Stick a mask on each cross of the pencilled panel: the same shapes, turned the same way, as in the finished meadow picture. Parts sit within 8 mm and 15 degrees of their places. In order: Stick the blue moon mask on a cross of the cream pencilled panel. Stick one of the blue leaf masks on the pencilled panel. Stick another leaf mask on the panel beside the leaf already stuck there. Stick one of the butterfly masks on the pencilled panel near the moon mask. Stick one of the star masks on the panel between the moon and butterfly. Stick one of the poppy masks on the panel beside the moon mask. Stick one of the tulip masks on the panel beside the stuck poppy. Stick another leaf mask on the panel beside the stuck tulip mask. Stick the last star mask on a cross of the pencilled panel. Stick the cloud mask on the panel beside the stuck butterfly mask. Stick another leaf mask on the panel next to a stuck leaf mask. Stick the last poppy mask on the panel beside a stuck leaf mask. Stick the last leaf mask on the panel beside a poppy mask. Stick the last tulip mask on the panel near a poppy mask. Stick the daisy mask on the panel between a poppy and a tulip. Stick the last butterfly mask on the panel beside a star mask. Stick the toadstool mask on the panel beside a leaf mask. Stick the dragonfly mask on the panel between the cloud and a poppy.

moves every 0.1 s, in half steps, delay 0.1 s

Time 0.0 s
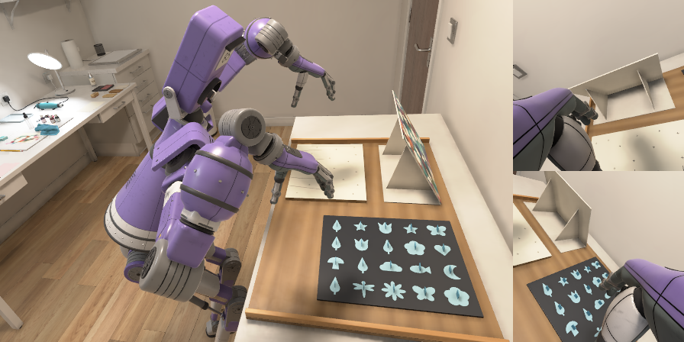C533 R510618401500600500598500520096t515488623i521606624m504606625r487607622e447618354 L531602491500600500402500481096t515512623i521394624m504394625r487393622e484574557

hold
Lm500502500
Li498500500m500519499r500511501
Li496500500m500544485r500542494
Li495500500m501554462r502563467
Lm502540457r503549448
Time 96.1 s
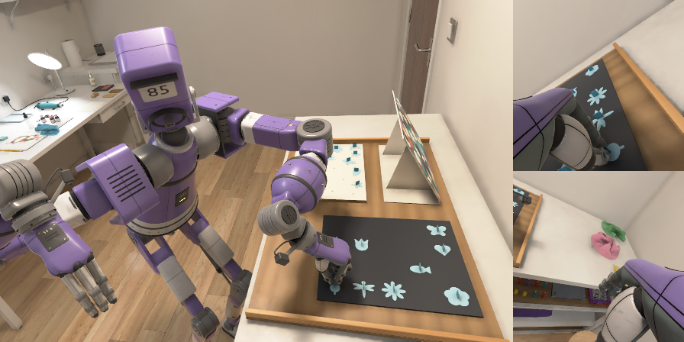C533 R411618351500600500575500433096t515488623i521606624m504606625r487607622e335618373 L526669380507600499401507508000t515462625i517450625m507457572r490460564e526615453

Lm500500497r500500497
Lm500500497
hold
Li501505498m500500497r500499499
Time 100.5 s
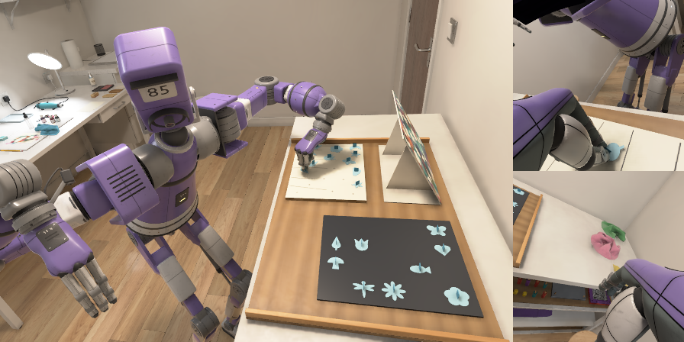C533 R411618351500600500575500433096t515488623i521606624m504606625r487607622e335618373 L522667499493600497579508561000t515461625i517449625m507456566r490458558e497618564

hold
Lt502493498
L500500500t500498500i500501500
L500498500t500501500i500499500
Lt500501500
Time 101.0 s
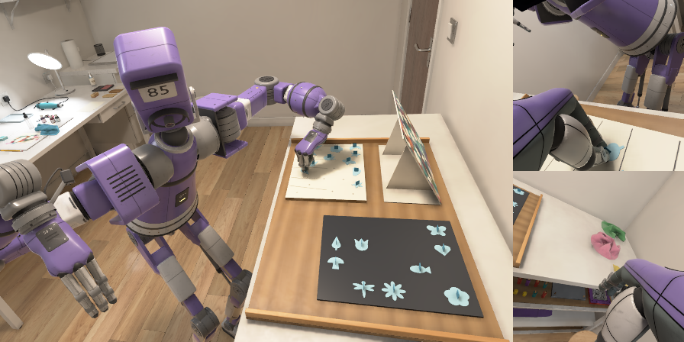C533 R411618351500600500575500433096t515488623i521606624m504606625r487607622e335618373 L522667499493600497579508561000t514462625i517449626m507456566r490458558e497618564

Lt500502500i499498501
Lt500502499i499496501
L500494500t501505499i499491501m500500501r500500501
L500486500t501509500i499488500m500501505r500501504
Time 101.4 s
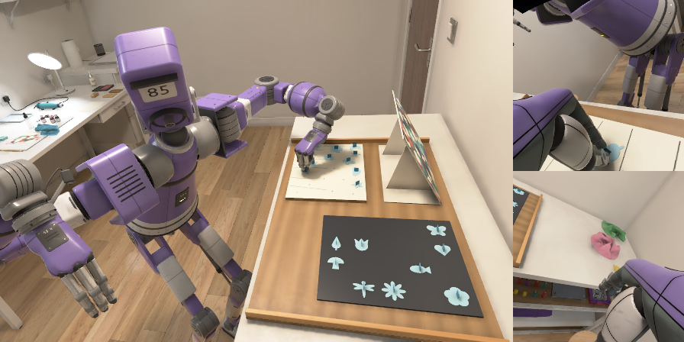C533 R411618351500600500575500433096t515488623i521606624m504606625r487607622e335618373 L522667499493600497579508561000t514465624i516445626m507456566r490458558e497618564

L500472500t501506500i499491499m500500506r500501505
L501460496500498500500t500501500i499495499m500500502r500501505
L508462475502488501500m499500502r500501504
L517472451503476503500m499501503
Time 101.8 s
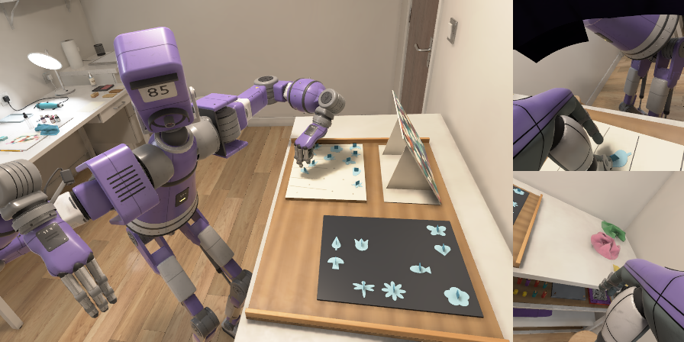C533 R411618351500600500575500433096t515488623i521606624m504606625r487607622e335618373 L523660497493600497577507564008t515470624i515437625m507456571r490460564e498618563

L530482424505464504500r500500502
L538488403507452505500m500500502
L542494394506446507500i500501500
L543498396504446506500
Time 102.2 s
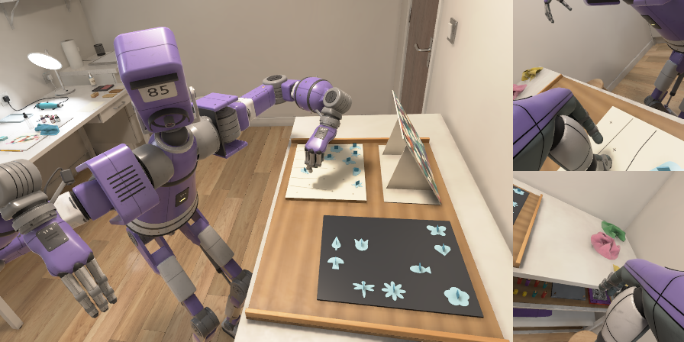C533 R411618351500600500575500433096t515488623i521606624m504606625r487607622e335618373 L530657478490599499553506585007t515469624i515437625m506457574r490460566e508616556

L547502396504446506500
L548502399502446505500
L548502399502446505500
L548500399502446507500e549494446
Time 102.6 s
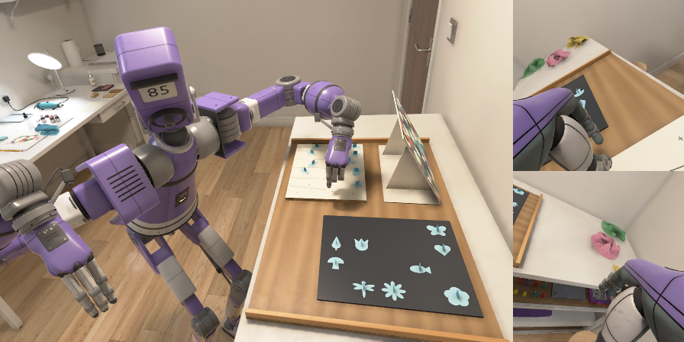C533 R411618351500600499575500433096t515488623i521606624m504606625r487607622e335618373 L540657456486599497515505599007t515469624i515437625m506457574r490460566e519615546

L550502399500444506500e545490445
L553502403500446506500e543490440
L553502405500446506500e541490434
L554500405498446506500e536490430
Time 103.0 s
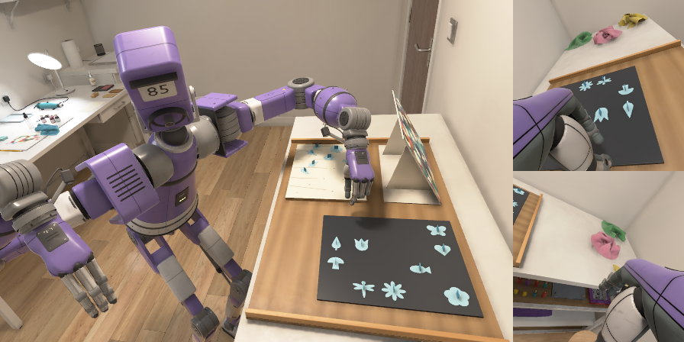C533 R411618351500600500575500433096t515488623i521606624m504606625r487607622e335618373 L550657434481598491475504597007t515469624i515437625m506457574r490460566e529613532

L556500406498446506500e534490423
L556502406498446506500e532488418
L558504407496446505500e526486418
L560502408494444504500
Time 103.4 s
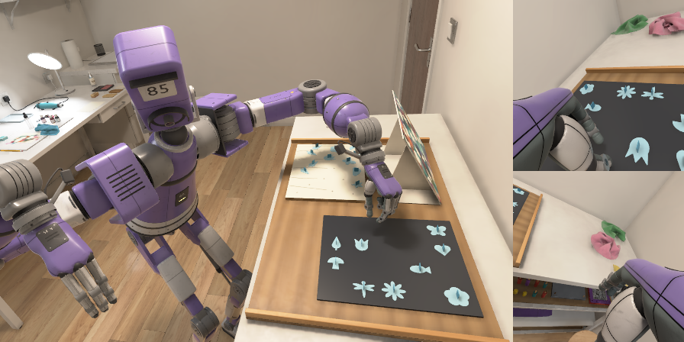C533 R411618351500600500575500433096t515488623i521606624m504606625r487607622e335617373 L560657416481597484444503583007t515469624i515437625m506457574r490460566e534611519

L563500406494444504500
L561502410495446502500
L562502408495444502500
L564502409495444502500e494498384
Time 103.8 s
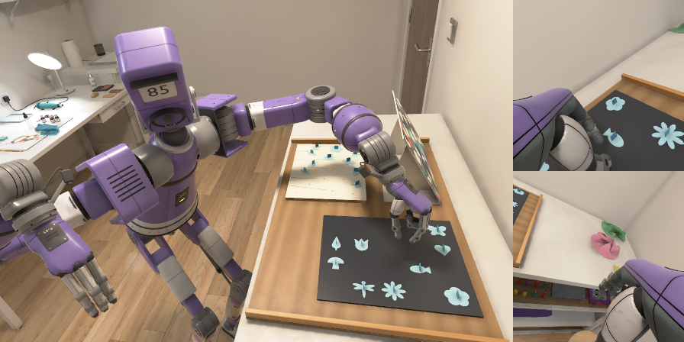C533 R411618351500600499575500433096t515488623i521606624m504606625r487607622e335618373 L573657396485595473416503555007t515469624i515437625m506457574r490460566e538610498

L566502410493444502500e483498373
L563504415493446502500e471504366
L553508431494456500500
L540512447496466499500
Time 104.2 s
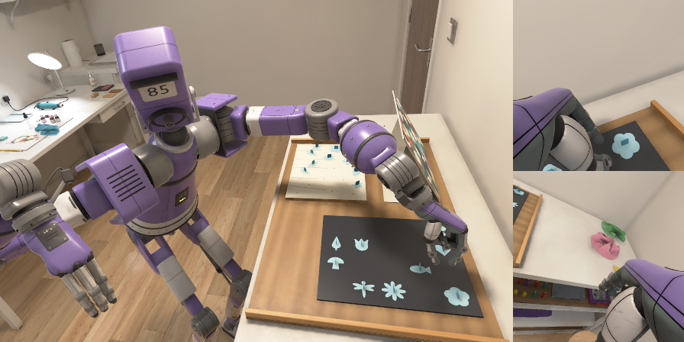C533 R411618351500600499575500433096t515488623i521606624m504606625r487607622e335618373 L587658375495593463401501515007t515469624i515437625m506457574r490460566e532611465

L524506473497480497500
L509504493499492497500
hold
hold
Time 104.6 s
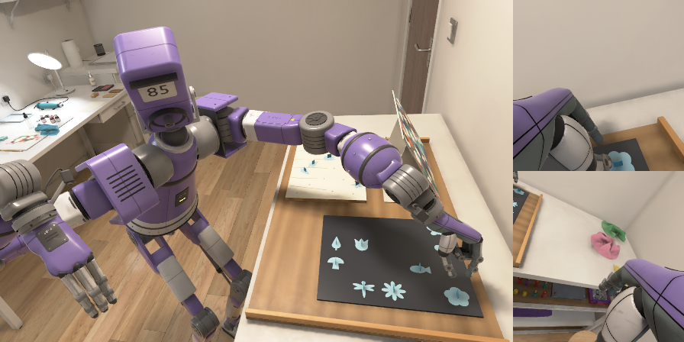C533 R411618351500600499575500433096t515488623i521606624m504606625r487607622e335618373 L590659371499592462400502506007t515469624i515437625m506457574r490460566e529612458

L499524491t500497500i500502500
L496544483t500495500i500504500
L497546481
L499534487t500496500i500504500
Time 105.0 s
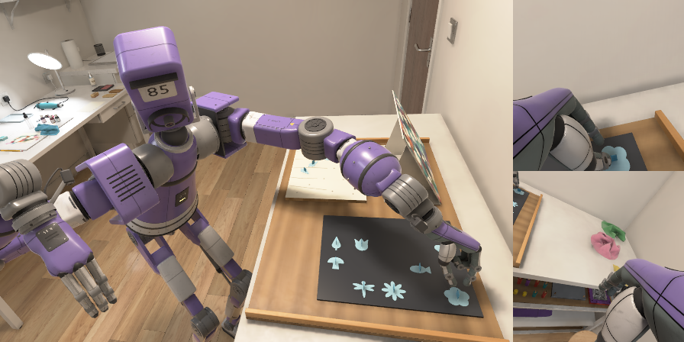C533 R411618351500600500575500433096t515488623i521606624m504606625r487607622e335618373 L590665369499592462400502506002t515466624i516440625m506456574r490460566e528615455

L497524490t500496500i501504500
L500512496t500496500i501505500
Li501505500
L500502500t500501500i500505500
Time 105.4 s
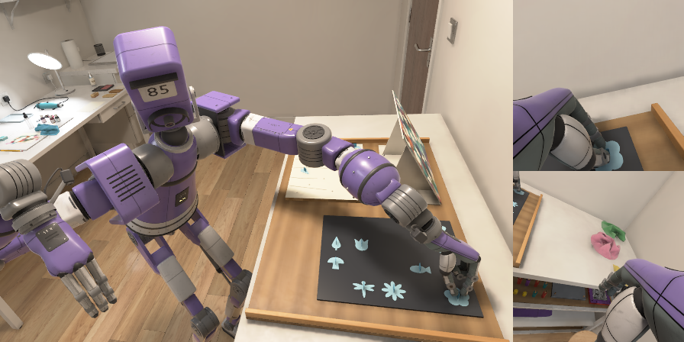C533 R411618351500600500575500433096t515488623i521606624m504606625r487607622e335618373 L589669367500592462400502506000t515462625i517446626m506456574r490460566e525619452

Lt501497499i500502499
Lt501493498i501504498m500500498r500500498
Li501504498m500500497r500500497
Lt501489498i501506498m500500497
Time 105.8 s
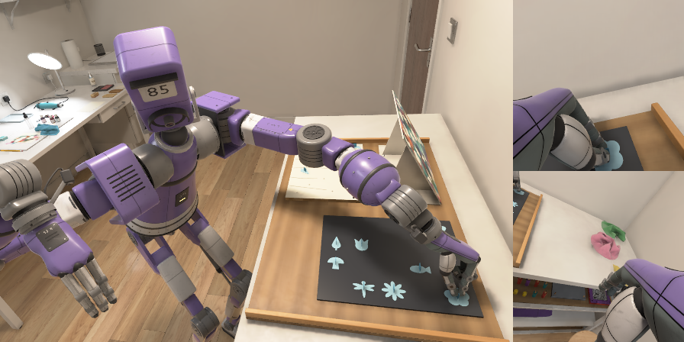C533 R411618351500600500575500433096t515488623i521606624m504606625r487607622e335618373 L590669367500592462400502506000t515462624i517450625m506456572r490460564e525619452

Lm500500497r500500497
L500498500m500500497r500500497
L500494500m500500497r500500497
L499484502
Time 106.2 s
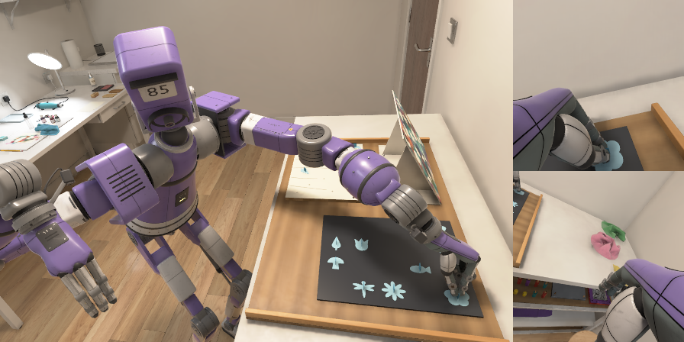C533 R411618351500600500575500433096t515488623i521606624m504606625r487607622e335618373 L589669367500592462400502506000t515461625i517450625m506456568r490460561e526618452

L494466515500506500500m500500497r500499498
L488452532500512500500
L476452561500522500500e548458607
L465460585500530500500e548464635
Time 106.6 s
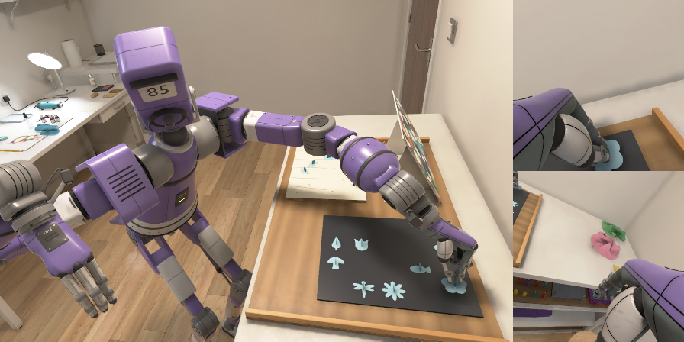C533 R411618351500600500575500433096t515488623i521606624m504606625r487607622e335618373 L588661372498592462401503512000t515461625i517449625m506456566r490459559e530615459

L456476605502534501500e537478652
L452492612501536503500e522492646
L451496614501536503500e506496642
L451500614501536503500
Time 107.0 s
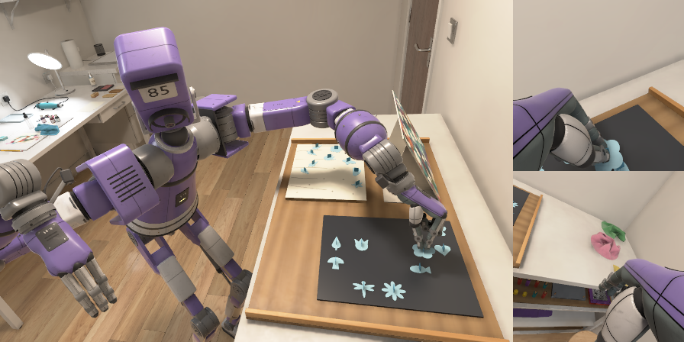C533 R411618351500600500575500433096t515488623i521606624m504606625r487607622e335617373 L577656397488593464408503539000t515461625i517449625m506456566r490459559e538609497

L449504613501534503500
L451502614499532502500
L452500612499530502500
L451500614501530503500
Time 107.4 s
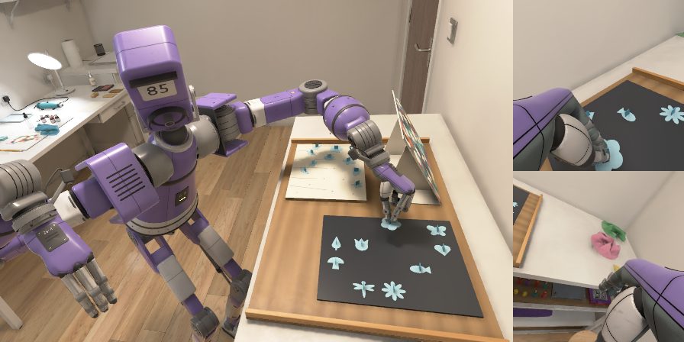C533 R411618351500600500575500433096t515488623i521606624m504606625r487607622e335617373 L567657419481593468418503557000t515461625i517449625m506456566r490459559e535611517

L450500611501528503500
L449500613501526503500
L450500611501522503500
L451500614499522502500
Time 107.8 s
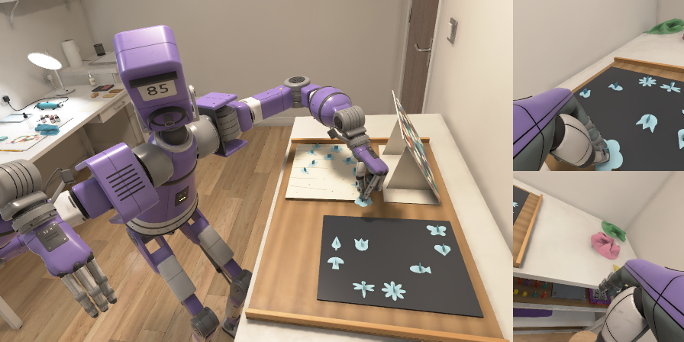C533 R411618351500600500575500433096t515488623i521606624m504606625r487607622e335617373 L557657443475593472430503571000t515460625i517449625m506456566r490459559e524614540

Re498500499 L450500616499520502500e417522581
Re498500499 L451500614501518503500e414526571
L448500615501518503500t502489496i501505498m500499500r499499499e407526562
Re501502496 L451500608499516502500e409522552
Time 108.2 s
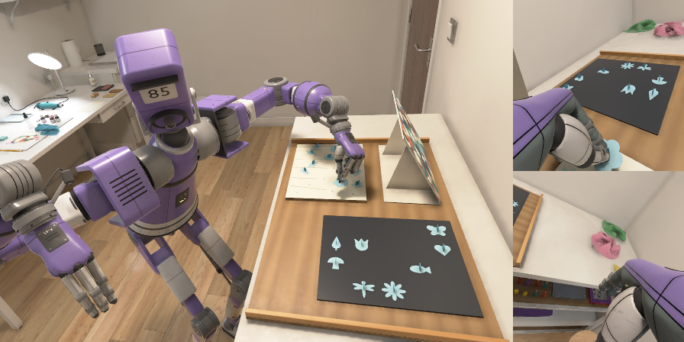C533 R411618351500600500575500434096t515488623i521606624m504606625r487607622e335617373 L546657468471593476440502580000t515460625i517449625m506456566r490459559e506618558

L460502592499512502500e423520537
L469500574502510501500e438516527
L483498543
hold
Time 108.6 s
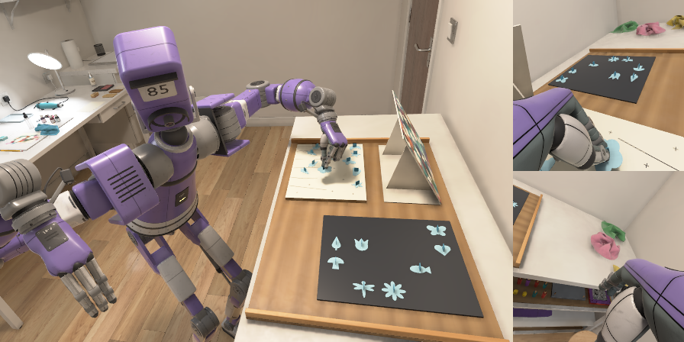C533 R411618351500600500575500433096t515488623i521606624m504606625r487607622e335617373 L538657486470593478446503584000t515460625i517449625m506455565r489458558e489622567

hold
hold
L500526500
L499548502499502502500
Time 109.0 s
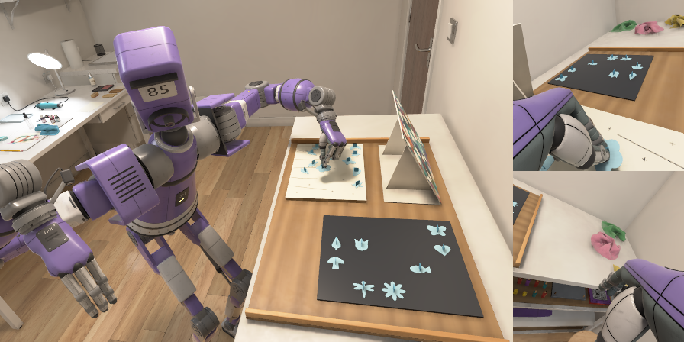C533 R411618351500600500575500433096t515488623i521606624m504606625r487607622e335617373 L538657486469593479447502585000t515460625i517449625m506455566r489458558e488622568

L501550503
L502536501
L501524498
L500516500
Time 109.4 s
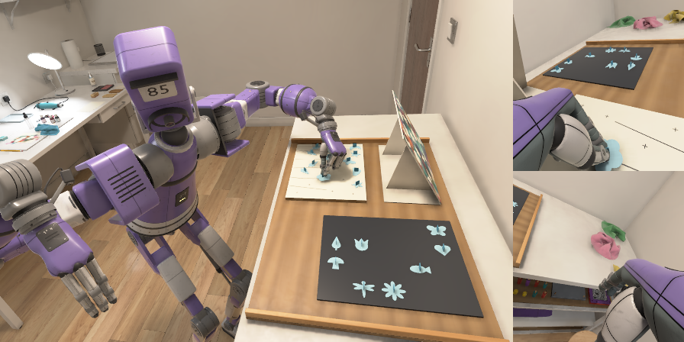C533 R411618351500600500575500433096t515488623i521606624m504606625r487607622e335617373 L538667486468592479448502585000t515460625i517449625m506455566r489458558e487622568

L500510500
hold
hold
L500500500t501495499i500502500
L500498500t499500500i500499500
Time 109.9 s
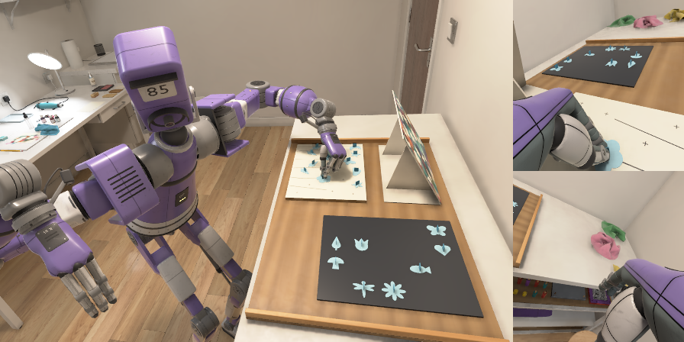C533 R411618351500600500575500433096t515488623i521606624m504606625r487607622e335617373 L538668486468592478447502585000t515460625i517449625m506455566r489458558e487622568

Lt500501500
Lt500501500i500498501
Lt501502500i500497501
Lt500502499i499496501
L499494502t500507499i498488500m500501503r500501503
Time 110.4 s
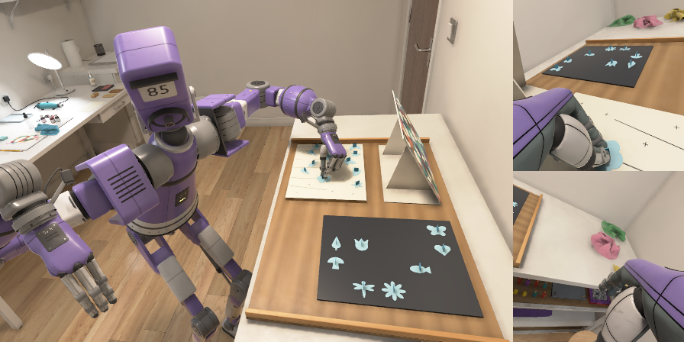C533 R411618351500600500575500433096t515488623i521606624m504606625r487607622e335617373 L538667486468592479448502585000t515463625i517448626m506455566r489458558e488622568

L500486500t500509500i498488500m500501505r500501505e495510502
L500472500t500505500i499492499m500500506r500501505e497508501
L501460496500498500500t500501500i500498499m500500505r501501505
L509462478501492498500m500500502
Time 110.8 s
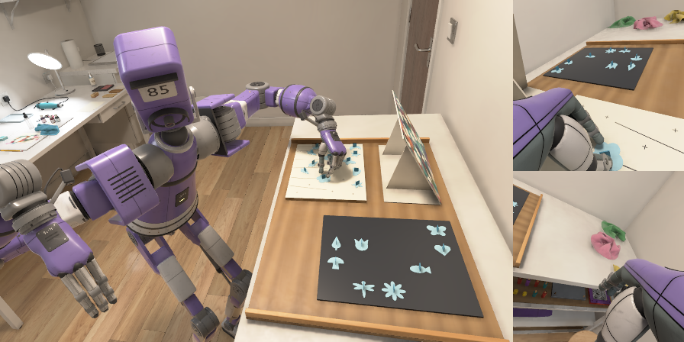C533 R411618351500600500575500433096t515488623i521606624m504606625r487607622e335617373 L538664486469592478447502585009t515470625i516437626m506456570r489459562e487623568

L518472455501484498500m500500502
L526482429503472497500r500500501
L530488407503462497500i499500500
L524494395502458494500
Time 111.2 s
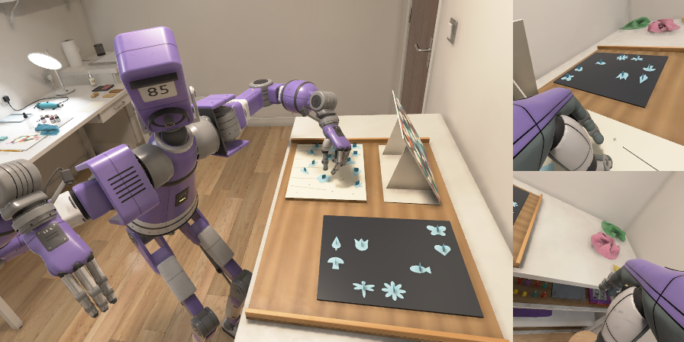C533 R411618351500600499575500433096t515488623i521606624m504606625r487607622e335617373 L542657475474593476434501576008t515469625i516437625m506456574r490460566e497618563

L515498392502458494500
L503500389504456495500
L495500386504456495500
L484500386505456493500
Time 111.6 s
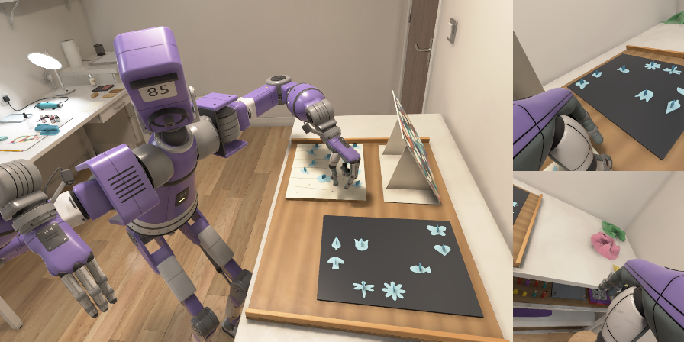C533 R411618351500600499575500433096t515488623i521606624m504606625r487607622e335617373 L545657454483595472417501555008t515469625i515437625m506456574r490460566e511616554

L476500387504454495500e602482362
Re503504497 L467500393504456495500e587476343
L459502398504458495500e570478332
L459508417503466497500e543488352
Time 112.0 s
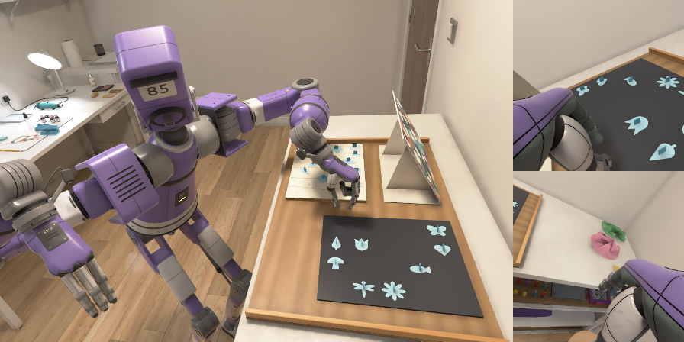C533 R411618351500600499575500433096t515488623i521606624m504606625r487607622e335617373 L541657430496596472404503526008t515469625i515437625m506456574r490460566e532612525

L468508440503474499500e522492384
L482506469
L493502491500496500500
L500500500
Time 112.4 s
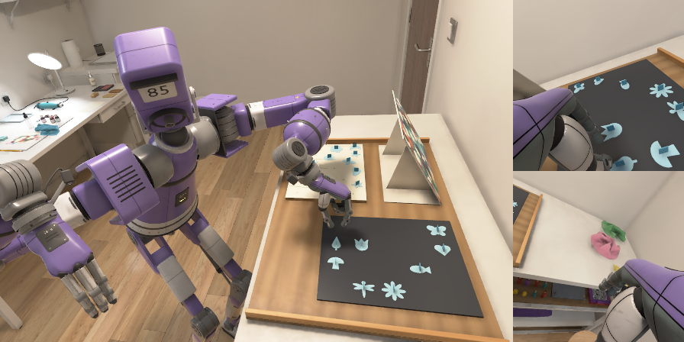C533 R411618351500600500575500433096t515488623i521606624m504606625r487607622e335618373 L534658417502596473400504507008t515469625i515437625m506456574r490460566e538610501

hold
L501504498t500497500i500502500
L498524493t500495500i501505500
L498546488t500495500
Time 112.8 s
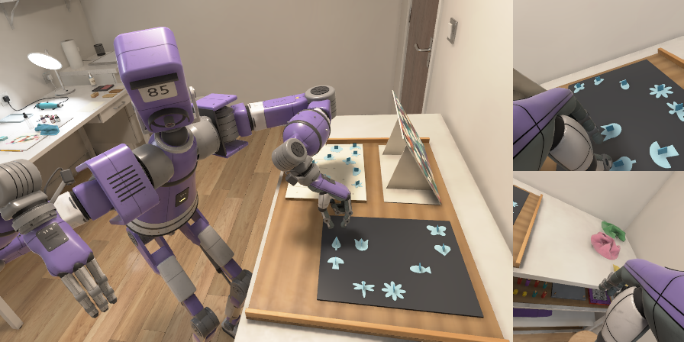C533 R411618351500600500575500433096t515488623i521606624m504606625r487607622e335618373 L534659417502596473400504507006t515468625i515438625m506456574r490460566e538611500

L498548488t500495500i501505500
L497536490t500495500i500505500
L498522493t500495500i500505500
L499512497t500499500i501505500
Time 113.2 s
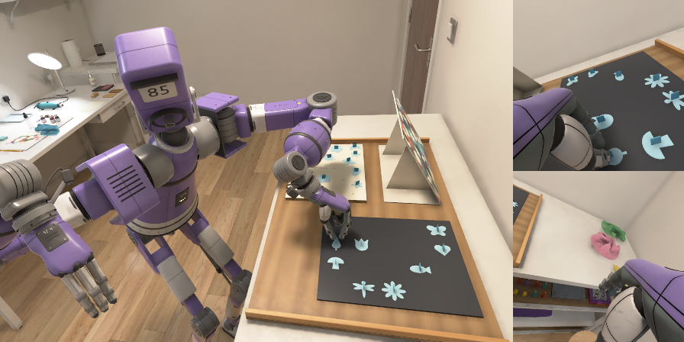C533 R411618351500600500575500433096t515488623i521606624m504606625r487607622e335618373 L533668414502596473400504507000t515462625i516444626m506456574r490460566e538616497

Lt500497499i500502499
Lt501493498i501505498m500500498r500500498
Lt500494498i500503498m500500497r500500497
Lt500494498i501505498m500500497r500500497
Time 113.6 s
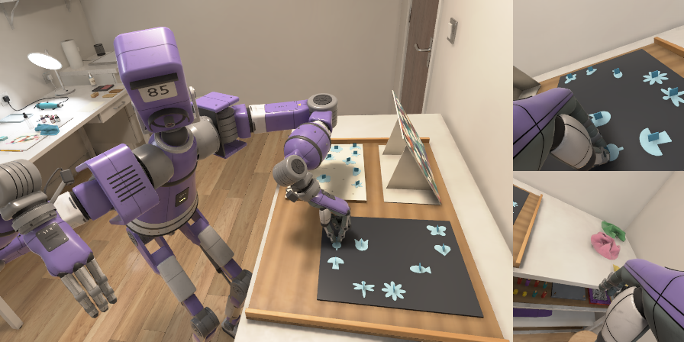C533 R411618351500600500575500433096t515488623i521606624m504606625r487607622e335618373 L533669414502596473400504507000t515460624i517447625m506456573r490460565e538616497

Lm500500497r500500497
Lm500500497r500500497
Lm500500497
Li501506498m500500497r500499498
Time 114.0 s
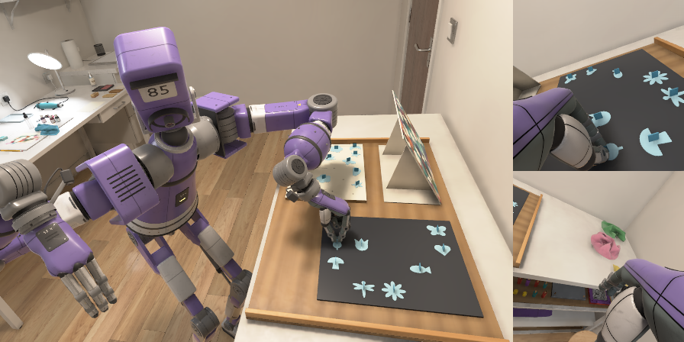C533 R411618351500600500575500433096t515488623i521606624m504606625r487607622e335618373 L533669414502596473400504507000t515459624i517447625m506456569r490460561e538616497

L500494500
L502484501500502500500m500500498r500499498
L512466509500508500500
L523452524500516500500e494474558
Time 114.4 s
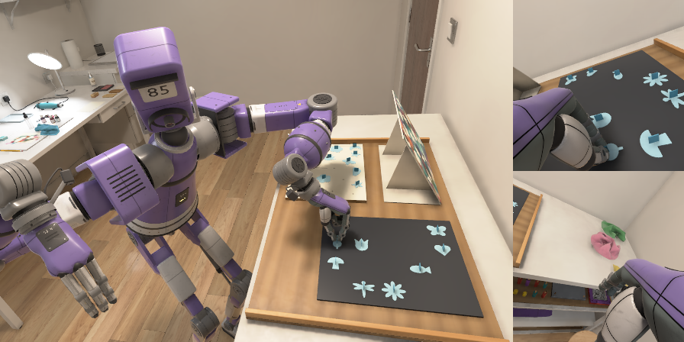C533 R411618351500600500575500433096t515488623i521606624m504606625r487607622e335618373 L533667414502596473400504508000t515460624i517447625m506456566r490458559e538615498

L536450551499532502500e482476607
L544460575499546502500e464488647
L536478594499552502500
L521492605500556500500
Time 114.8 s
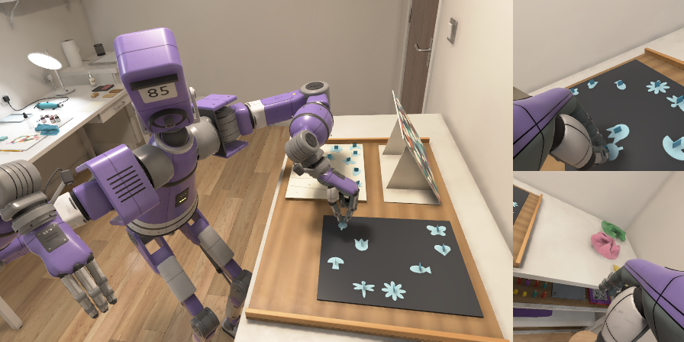C533 R411618351500600500575500433096t515488623i521606624m504606625r487607622e335618373 L540658424496596474404504529000t515460624i517447625m506456566r490458558e534611518

L500498610500556500500
L483498616500554500500
L467500616500550500500
L455500614500546500500
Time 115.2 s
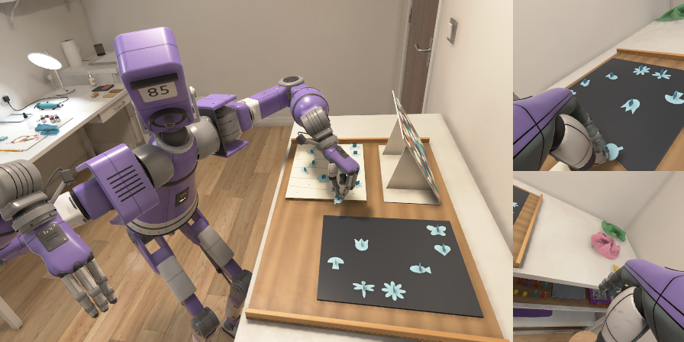C533 R411618351500600500575500433096t515488623i521606624m504606625r487607622e335618373 L540657450485596478426504567000t515460624i517447625m506456566r490458558e511616554

L445502612499544502500e386524571
L443502602499540502500e394528557
L447502586500534500500e409522540
L459500561502524501500e437518523
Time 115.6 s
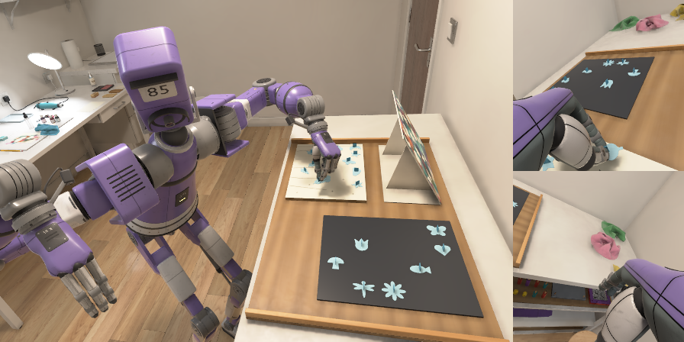C533 R411618351500600500575500433096t515488623i521606624m504606625r487607622e335618373 L530657471480596481447505585000t515460624i517447625m506456566r490458558e492620566

L476500534
L491502512
hold
L500502500502502501500
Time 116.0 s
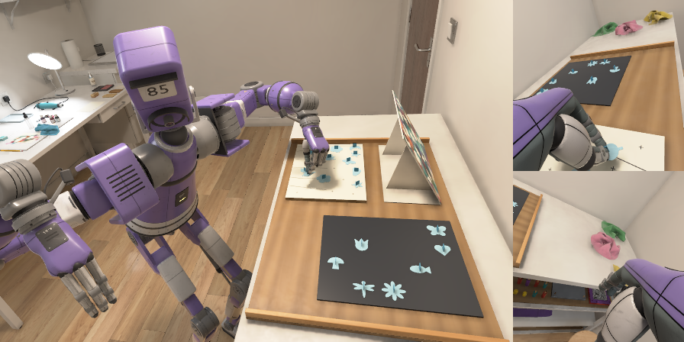C533 R411618351500600500575500433096t515488623i521606624m504606625r487607622e335618373 L524657480478596484456505590000t515460624i517447625m506456566r490458558e483623569

L500500500
hold
hold
hold
L499524502
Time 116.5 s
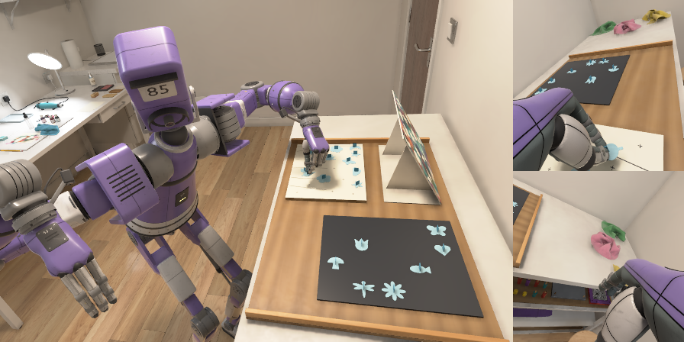C533 R411618351500600500575500433096t515488623i521606624m504606625r487607622e335618373 L524657480478596485457504590000t515460624i517447625m506456566r490458558e483623569

L499548502
L499548502
L500536500
L500524500
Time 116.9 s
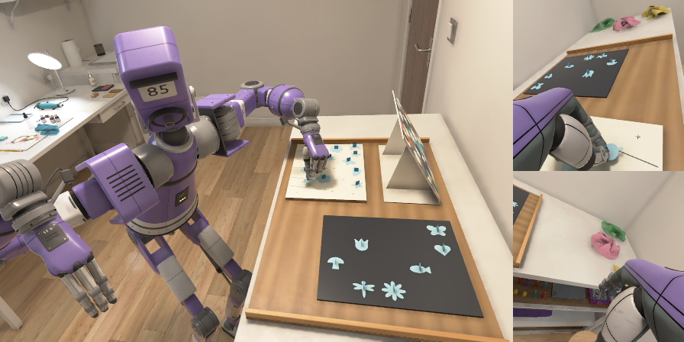C533 R411618351500600500575500433096t515488623i521606624m504606625r487607622e335618373 L524664480478596485457504590000t515460624i517447625m506456566r490458558e482622569

L500516500
L500508500
hold
hold
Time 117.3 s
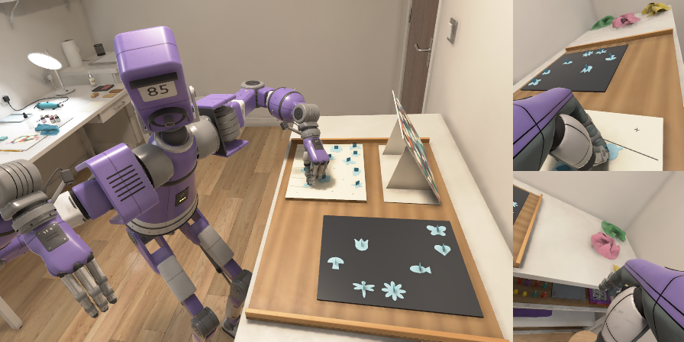C533 R411618351500600500575500433096t515488623i521606624m504606625r487607622e335618373 L524668480478596485457504590000t515460624i517448625m506456566r490458558e482622569

L500500500t500497499i500503499
L500498500t500501500i500501500
Li500499500
Lt500502500i500498500
Lt500502500i500498500
Lt500503500i500497500
L500494500t500506500i499493500m500500502r500501503
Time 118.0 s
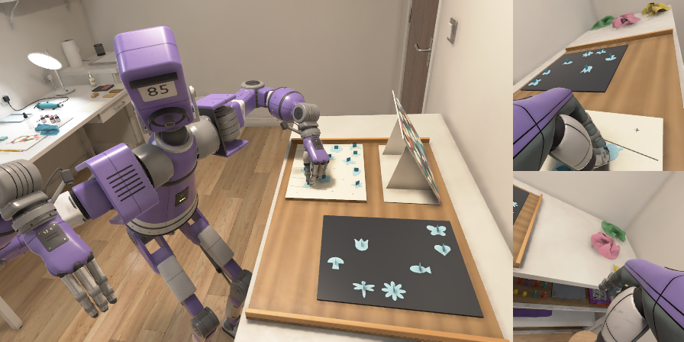C533 R411618351500600500575500433096t515488623i521606624m504606625r487607622e335618373 L524667480478596485457504590000t515463624i517445625m506456566r490458558e482622569

L500486500t500506500i499493500r500501505
L500472500m500500502r500501506e500504500
L503460497500498500500m500500502e505508498
L517462479501492498500m500500502r500500503
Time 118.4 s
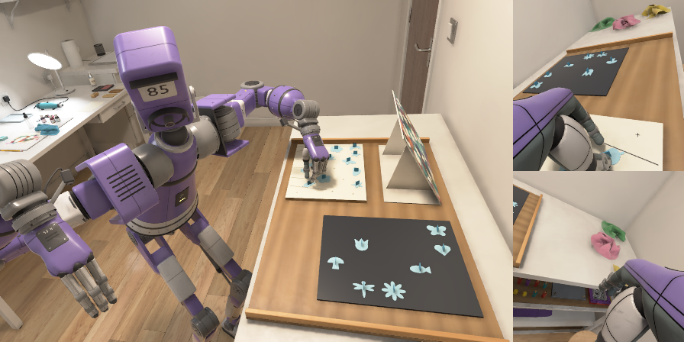C533 R411618351500600500575500433096t515488623i521606624m504606625r487607622e335618373 L524663480478596485456504590006t515468624i516438625m506456568r490460564e482622569

L535474456503486499500m500500502
L554482429504476495500m500500502
L566486410503466493500m500500502
L569492396504462491500m500500502
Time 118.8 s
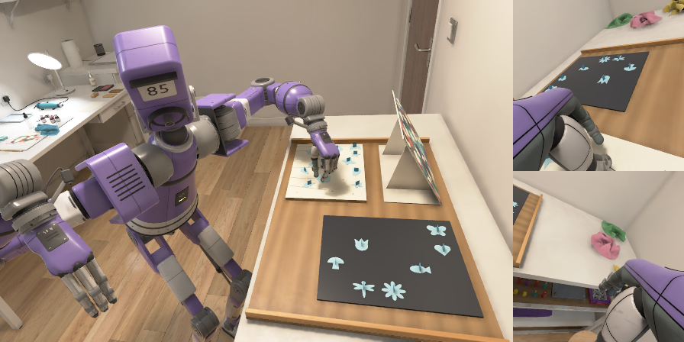C533 R411618351500600500575500433096t515488623i521606624m504606625r487607622e335617373 L535657466484597484442504581007t515469624i516438625m506456571r490460566e500618562

L566498393506460490500m500500502
L560500390506456490500m500500502
L554500386506452490500m500500502
L540500381509448488500e602480349
